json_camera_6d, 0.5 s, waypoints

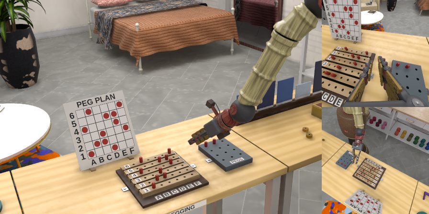R 130 124 1506, -49 40 77, 72 -32 62, 18. Camera 851, -5 -91 -41
{"arm": {"position": [0.130, 0.124, 1.506], "rotation": [-0.495, -0.858, 0.134, 0.717, -0.317, 0.621], "gripper": 0.018}}

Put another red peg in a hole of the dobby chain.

{"arm": {"position": [0.216, 0.092, 1.602], "rotation": [-0.415, -0.887, 0.200, 0.822, -0.272, 0.500], "gripper": 0.018}}
